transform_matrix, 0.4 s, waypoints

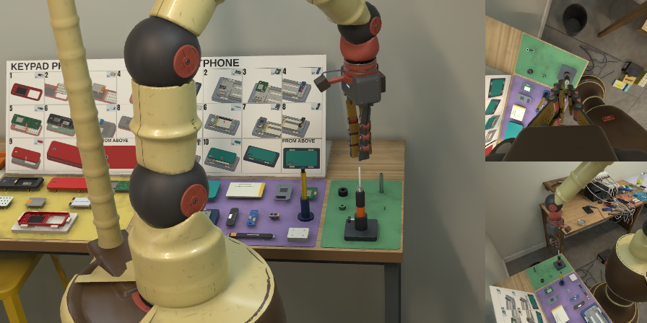R 520 147 204, 0 0 -100, -25 -97 0, 5. Camera -351 -1052 1021, 39 78 -49, 87 -49 -10
matrix: 0.968 -0.252 0.002 0.520 -0.252 -0.968 0.002 0.147 0.001 -0.002 -1.000 0.204; gripper: 0.005

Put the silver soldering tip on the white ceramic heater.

matrix: 0.968 -0.252 0.000 0.517 -0.252 -0.968 0.001 0.146 -0.001 -0.001 -1.000 0.195; gripper: 0.000
